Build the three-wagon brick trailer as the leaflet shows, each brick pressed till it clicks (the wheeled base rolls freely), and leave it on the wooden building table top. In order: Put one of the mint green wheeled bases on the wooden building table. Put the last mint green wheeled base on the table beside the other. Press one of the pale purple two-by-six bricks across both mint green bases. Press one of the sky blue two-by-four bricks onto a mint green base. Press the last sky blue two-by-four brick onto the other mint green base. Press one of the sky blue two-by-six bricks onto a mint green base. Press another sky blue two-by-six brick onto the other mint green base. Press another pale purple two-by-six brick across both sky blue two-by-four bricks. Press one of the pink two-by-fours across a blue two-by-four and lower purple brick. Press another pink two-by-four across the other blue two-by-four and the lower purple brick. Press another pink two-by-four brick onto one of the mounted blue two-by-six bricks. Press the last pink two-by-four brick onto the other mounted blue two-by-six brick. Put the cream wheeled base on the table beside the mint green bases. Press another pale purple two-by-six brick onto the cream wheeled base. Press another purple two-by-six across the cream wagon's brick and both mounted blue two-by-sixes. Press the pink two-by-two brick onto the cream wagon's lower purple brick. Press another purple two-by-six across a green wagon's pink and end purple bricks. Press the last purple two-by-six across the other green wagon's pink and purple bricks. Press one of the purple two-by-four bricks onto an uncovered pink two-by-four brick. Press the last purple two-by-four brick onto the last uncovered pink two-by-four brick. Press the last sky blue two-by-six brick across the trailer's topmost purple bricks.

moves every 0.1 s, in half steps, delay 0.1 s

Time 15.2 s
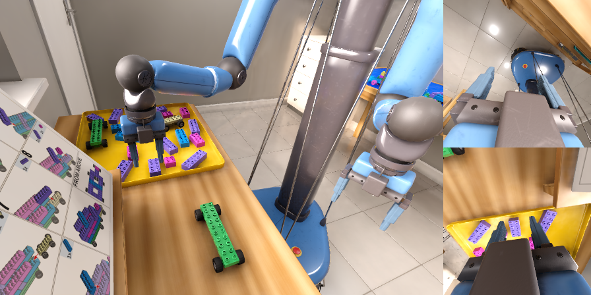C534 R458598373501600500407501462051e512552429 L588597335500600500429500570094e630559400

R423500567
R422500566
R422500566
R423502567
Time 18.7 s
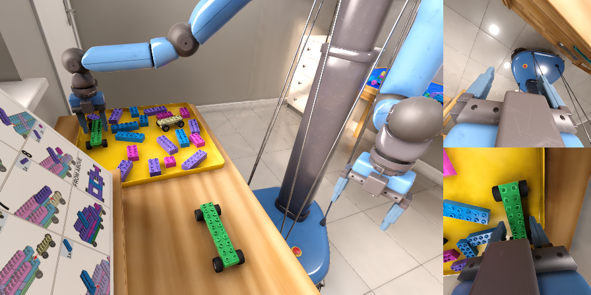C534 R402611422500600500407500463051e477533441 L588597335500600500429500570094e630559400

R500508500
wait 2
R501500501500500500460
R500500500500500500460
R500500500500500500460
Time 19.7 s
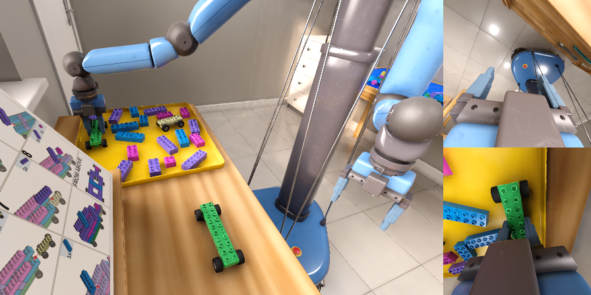C534 R402612422500600500407500463030e477533441 L588597335500600500429500570094e630559400

hold
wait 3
R500482500
R500466500
R500460500
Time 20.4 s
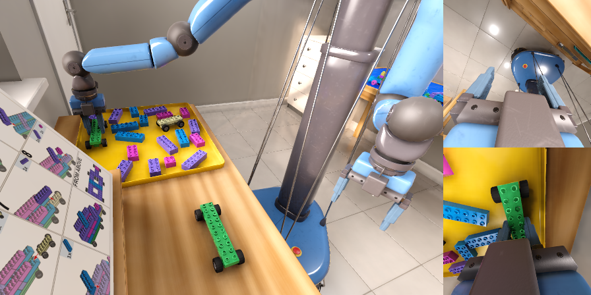C534 R402608422500600500407500463030e478534441 L588597335500600500429500570094e630559400

R506462497
R531470480
R559480460
R576488445
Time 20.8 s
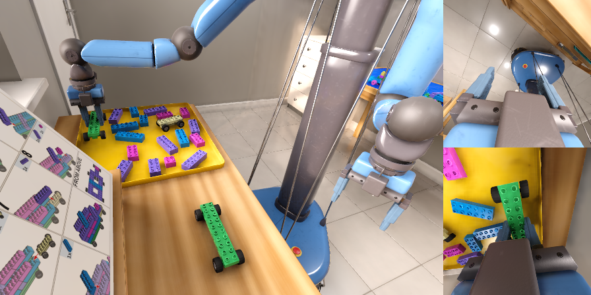C534 R408601417500600500407500463030e485540440 L588597335500600500429500570094e630559400

R584490440
R588494438
R588496438
R586496438
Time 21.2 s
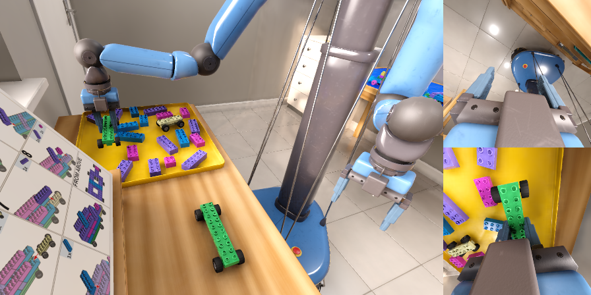C534 R425600406500600500407500463030e499549437 L588597335500600500429500570094e630559400

R586498438
R588498438
R587498437
R586498438
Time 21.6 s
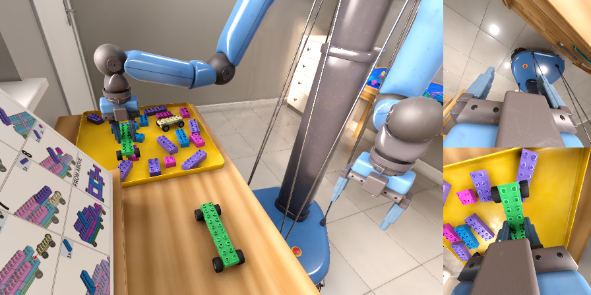C534 R444599392500600501407500463030e511554435 L588597335500600500429500570094e630559400

R586498438
R587500440
R587500440
R586500438
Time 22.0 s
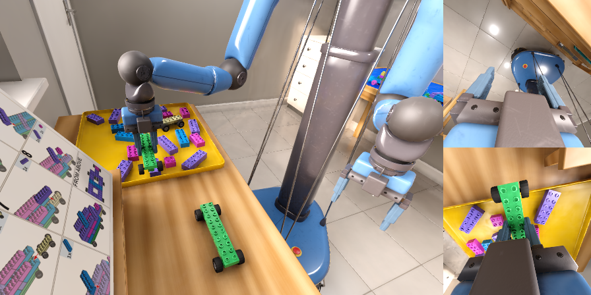C534 R466599376500600501407500463030e519556433 L588597335500600500429500570094e630559400

R586500438
R586500438
R586500438499498499500
R586500438
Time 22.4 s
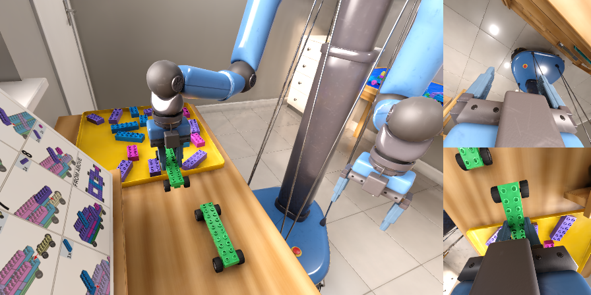C534 R485599362500600501407500463030e525556430 L588597335500600500429500570094e630559400

R584500440
R586502438
R586502438
R586504441
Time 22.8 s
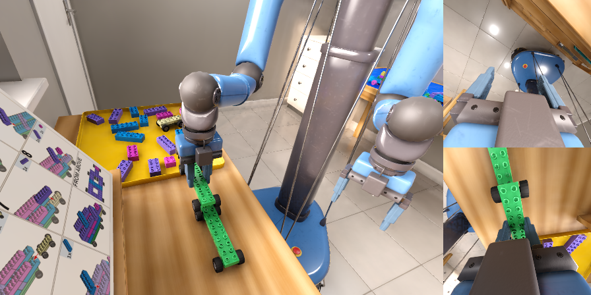C534 R504599349500600501407500462030e530554423 L588597335500600500429500570094e630559400

R581504442
R572504450
R559506457
R546508467
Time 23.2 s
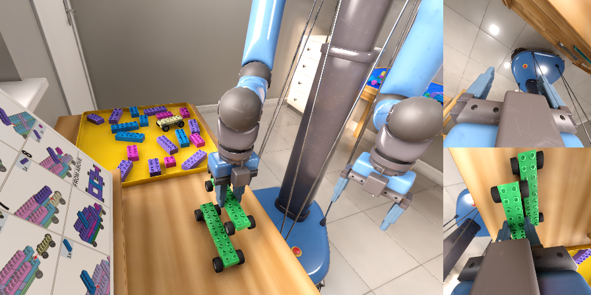C534 R520601337500600500407500462030e534551415 L588597335500600500429500570094e630559400

R534508477
R518504487
R506500497
hold
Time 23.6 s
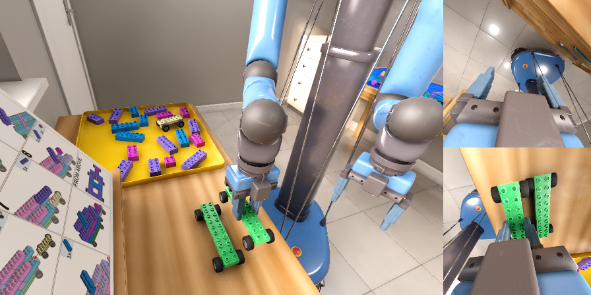C534 R525602334500600500407500462030e535550413 L588597335500600500429500570094e630559400

hold
hold
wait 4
R500504500
R499508501
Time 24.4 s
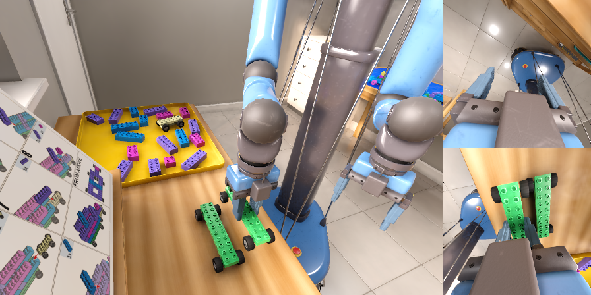C534 R525602334500600500407500462030e535550413 L588597335500600500429500570094e630559400

R499516501
R500524500
R500528500
R500528500
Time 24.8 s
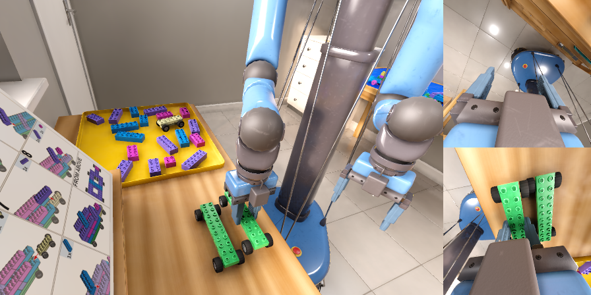C534 R525607334500600500407500462030e535550413 L588597335500600500429500570094e630559400

R500524500
R500520500
R500514500
R501508501
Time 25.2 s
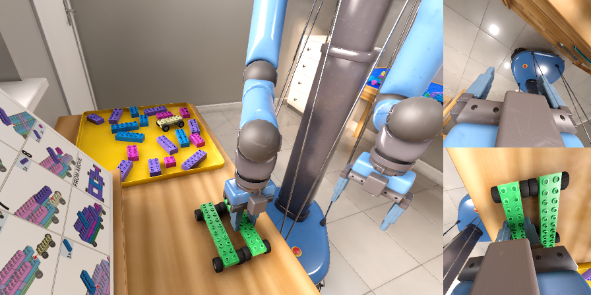C534 R525613334500600500407500462030e535550413 L588597335500600500429500570094e630559400

hold
R500500500
hold
hold
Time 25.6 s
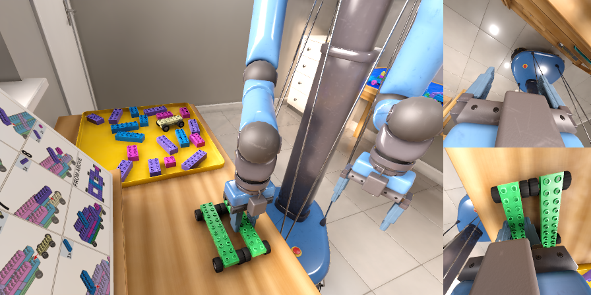C534 R525613334500600500407500462030e535550413 L588597335500600500429500570094e630559400

hold
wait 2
R500500500500500500510
hold
hold
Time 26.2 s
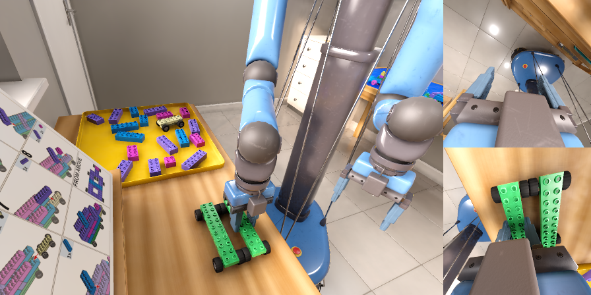C534 R525613334500600500407500462030e535550413 L588597335500600500429500570094e630559400

hold
hold
hold
R500490500
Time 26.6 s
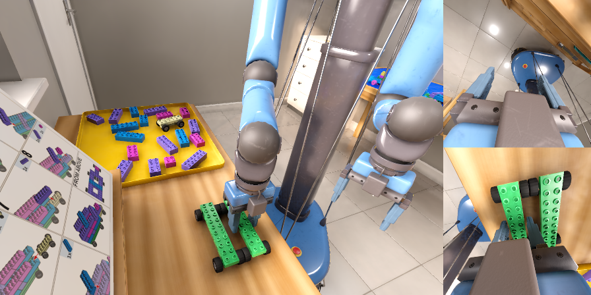C534 R525612334500600500407500462040e535550413 L588597335500600500429500570094e630559400

R500470500
R489462514500500500511
R468470539500502500500
R451482561500504500500
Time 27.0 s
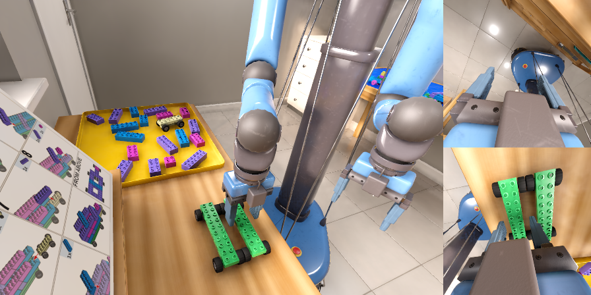C534 R521606338500600500407500463051e534552417 L588597335500600500429500570094e630559400

R441488574500506500500
R433492577500508500500
R430494574500512500500
R426494570501514501500
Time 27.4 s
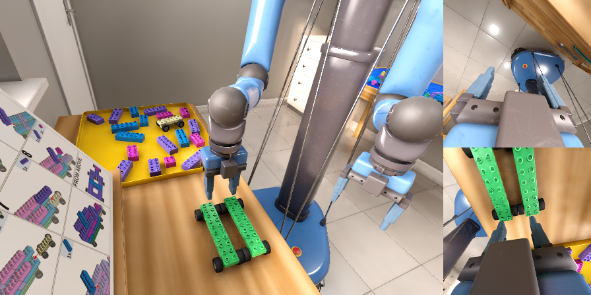C534 R507604355500600499405500469051e532557430 L588597335500600500429500570094e630559400

R422496563501514501500
R416496558501516501500
R412498553501516501500
R407498544500516500500
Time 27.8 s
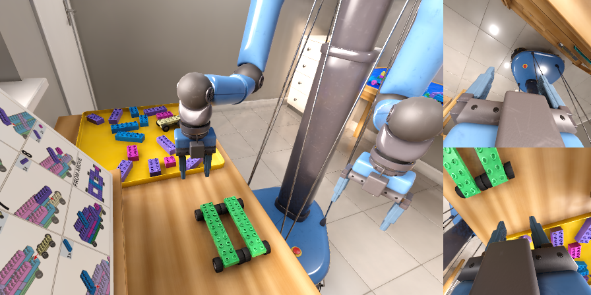C534 R489603368500600500402500481051e529558436 L588597335500600500429500570094e630559400

R404498532500518500500
R401500524501518501500
R398502518501516501500
R398502513501514501500
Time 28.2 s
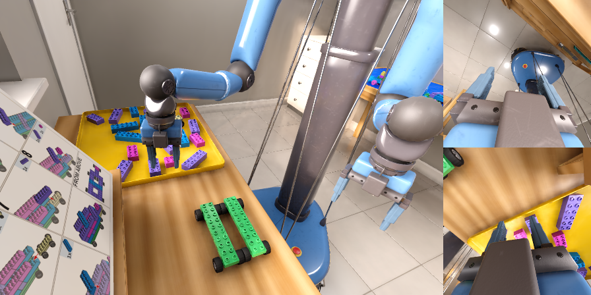C534 R464603374501600500400501495051e519556433 L588597335500600500429500570094e630559400

R400502505501514501500
R409504501500512500500
R422504500499510501500
R439506499500508503500
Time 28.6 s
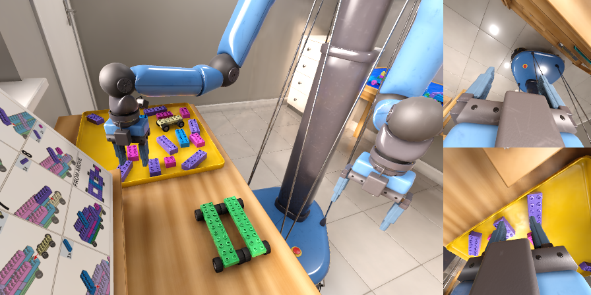C534 R445605375501600500400501504051e506549427 L588597335500600500429500570094e630559400

R453508499
R470508502500502500500
R489504500
hold
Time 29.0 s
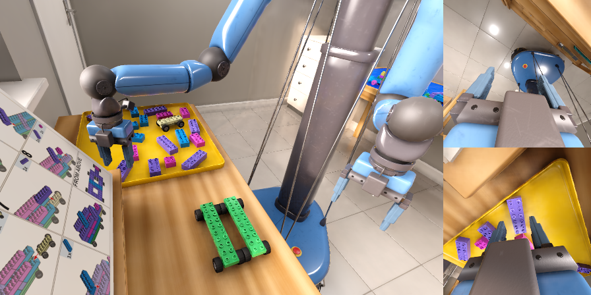C534 R439606375501600500400501505051e501546425 L588597335500600500429500570094e630559400

hold
hold
hold
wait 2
R499512501
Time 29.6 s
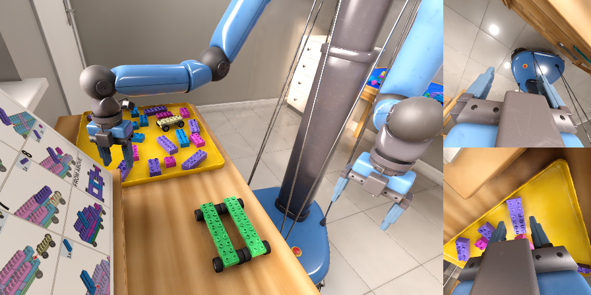C534 R439606375500600500400500505051e501546425 L588597335500600500429500570094e630559400

R499524501
R500532500
R500534500
R500528500
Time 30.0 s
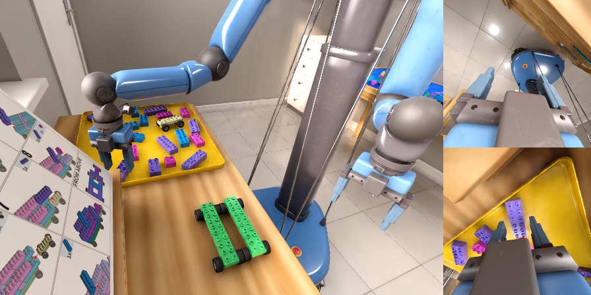C534 R439612375501600500400501505051e501545425 L588597335500600500429500570094e630559400

R500518500
R500508500499500501500
hold
R500500500
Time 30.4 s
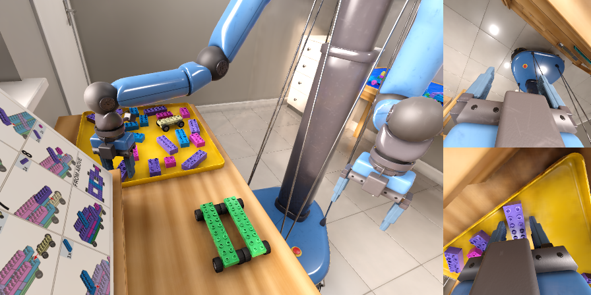C534 R439615375500600500400500505051e501545425 L588597335500600500429500570094e630559400

R500500500500500500460
R500500500500500500460
R500500500500500500460
R500500500500500500460
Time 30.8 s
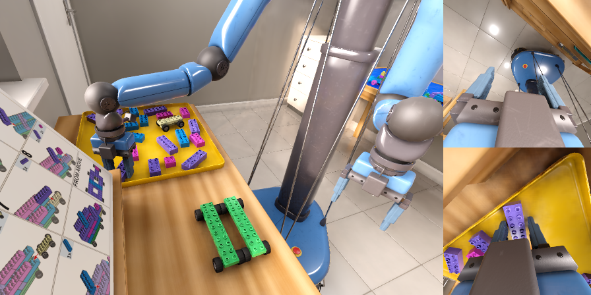C534 R439615375500600500400500505031e501545425 L588597335500600500429500570094e630559400

R500498500500500500469
hold
hold
hold
R501478501
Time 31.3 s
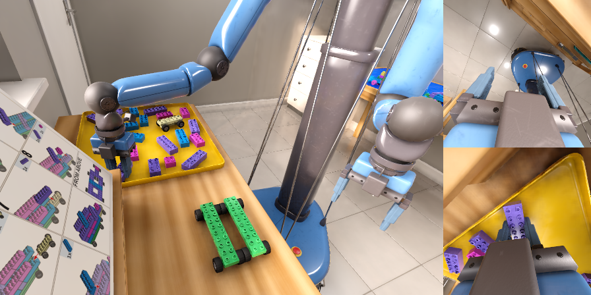C534 R439615375500600500400500505031e501545425 L588597335500600500429500570094e630559400

R501456501
R500448500
R500448500
R500448500
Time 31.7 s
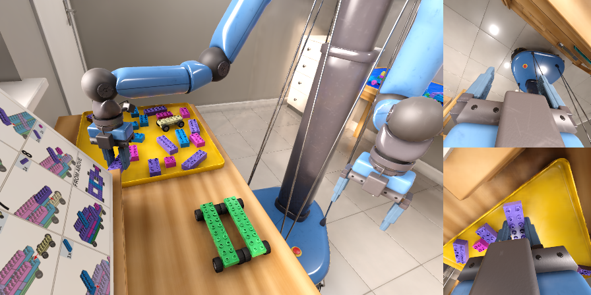C534 R439605375500600499400500505031e502546425 L588597335500600500429500570094e630559400

R507452499500502500500
R534464491500510500500
R565478482501520499500
R589488475501526499500
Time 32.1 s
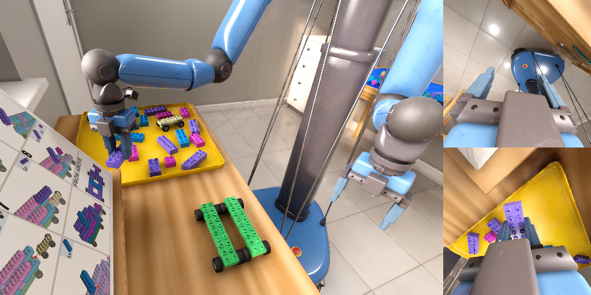C534 R449596372500600500401500516031e506548426 L588597335500600500429500570094e630559400

R599492471500530500500
R600496469500532500500
R599500465500534497500
R597502461500536497500
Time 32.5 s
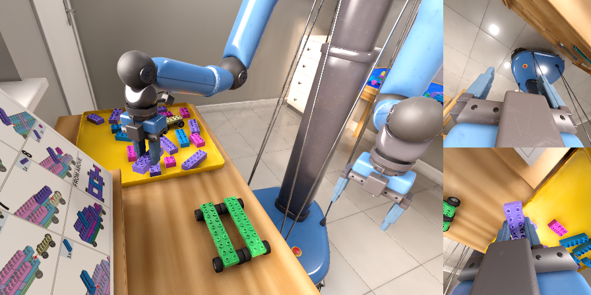C534 R471596365500600500409500541031e517553427 L588597335500600500429500570094e630559400

R594502455499536499500
R593502451500536500500
R590504448500538500500
R586504441499538499500
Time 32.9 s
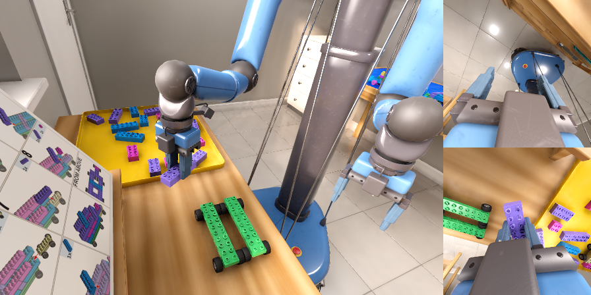C534 R489596355499600500422499562031e525554425 L588597335500600500429500570094e630559400

R583506438499536499500
R580508435499536499500
R576508434499534499500
R564508440499532499500
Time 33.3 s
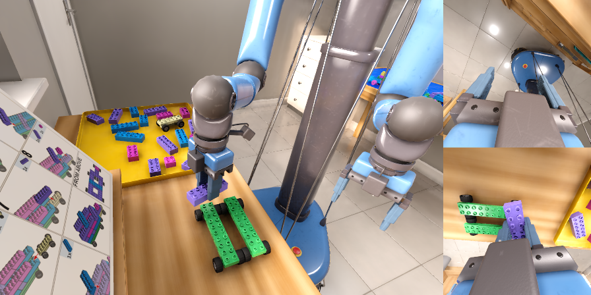C534 R509598339500600500444500583031e529551416 L588597335500600500429500570094e630559400

R552510450499532499500
R539512463499528499500
R528512474500524500500
R515506487500514500500
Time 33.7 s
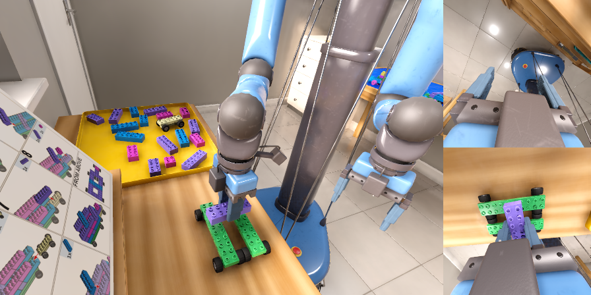C534 R517601331500600501462499592031e532548410 L588597335500600500429500570094e630559400

R504500496
hold
hold
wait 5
R501520499
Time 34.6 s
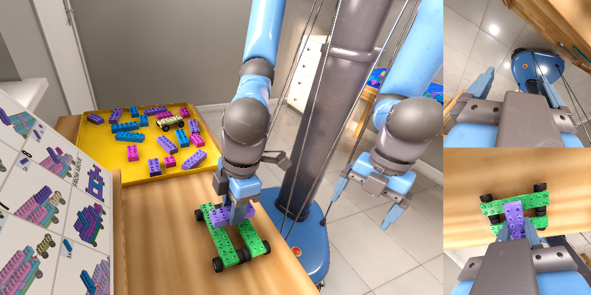C534 R517601331500600500462500593031e532548409 L588597335500600500429500570094e630559400

R501536499
R500530500
R500518500
R500510500
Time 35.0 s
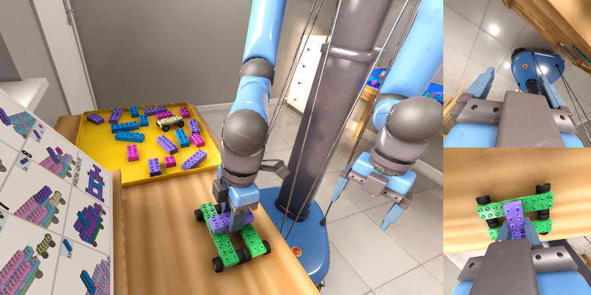C534 R517607331500600500462500593031e532548409 L588597335500600500429500570094e630559400

R499506501
R500512503
R500520506
R502528510503500500500
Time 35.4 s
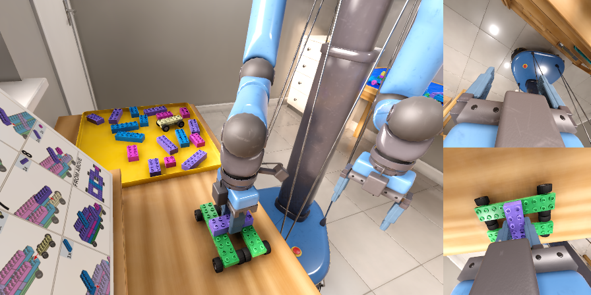C534 R517608331500600499462501593031e532548410 L589597335500600500429500570094e630559400

R502534513504500499500
hold
hold
R503530508
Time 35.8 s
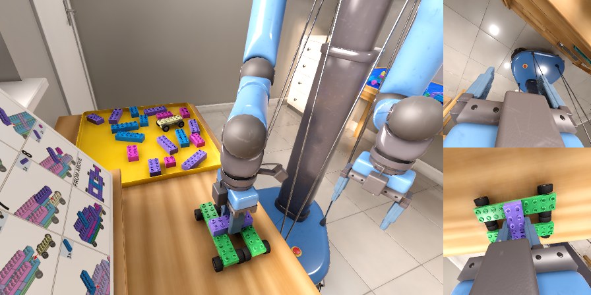C534 R517608331499600500462500593031e532548410 L589597335500600500429500570094e630559400

hold
hold
hold
R501516504
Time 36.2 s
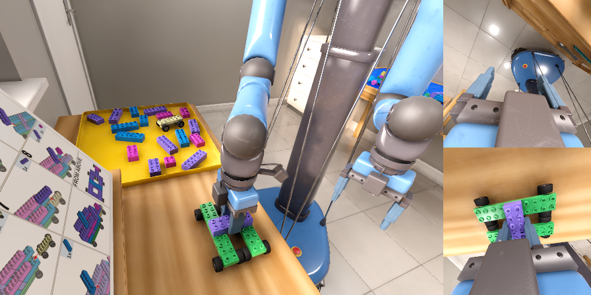C534 R517608331499600500462500593031e532548410 L589597335500600500429500570094e630559400

R500502500501500499510
R501500499
R501498499
hold
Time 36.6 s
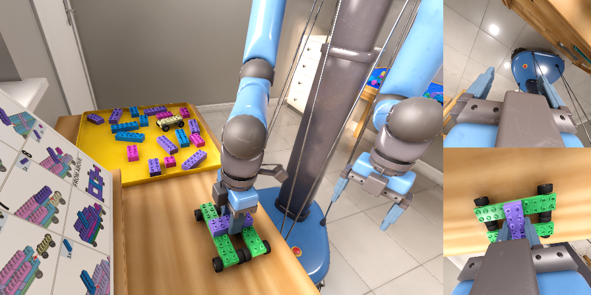C534 R517609331500600500462500593036e532548410 L588597335500600500429500570094e630559400

R499496501
R500478500
R497462506
R481466529500496500500
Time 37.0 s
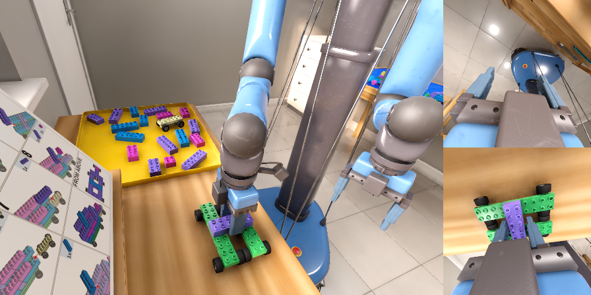C534 R517604331500600500462500593041e532548410 L588597335500600500429500570094e630559400

R461480557500492500500
R447490577500490500500
R440496584500486500500
R439498586500482500500
